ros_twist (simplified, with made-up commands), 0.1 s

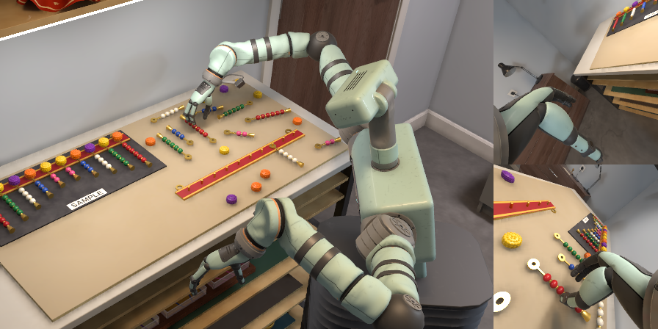R 572 -396 57, 0 0 -100, 73 68 0, 33, tips 13 17 105, 18 62 105, 3 62 106. L 476 373 182, 0 0 -100, -96 -29 0, 81, tips 13 10 103, 18 -89 104, 3 -90 105. Base. Camera 485 1325 1227, -3 -79 -61, -100 -3 9

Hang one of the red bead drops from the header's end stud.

right_twist: {linear: {x: -0.008, y: -0.001, z: -0.105}, angular: {x: 0.00, y: 0.00, z: 0.00}}
right_gripper: {position: 0.028}
right_thumb: {thumb_x: -0.001, thumb_y: 0.038, thumb_z: 0.000}
right_index: {index_x: 0.000, index_y: -0.016, index_z: 0.000}
right_middle: {middle_x: 0.000, middle_y: -0.036, middle_z: 0.000}
left_twist: {linear: {x: 0.000, y: 0.000, z: 0.000}, angular: {x: 0.00, y: 0.00, z: 0.00}}
left_gripper: {position: 0.081}
left_thumb: {thumb_x: 0.000, thumb_y: 0.000, thumb_z: 0.000}
left_index: {index_x: 0.000, index_y: 0.000, index_z: 0.000}
left_middle: {middle_x: 0.000, middle_y: 0.000, middle_z: 0.000}
cmd_vel: {linear: {x: 0.000, y: 0.000}, angular: {z: 0.00}}
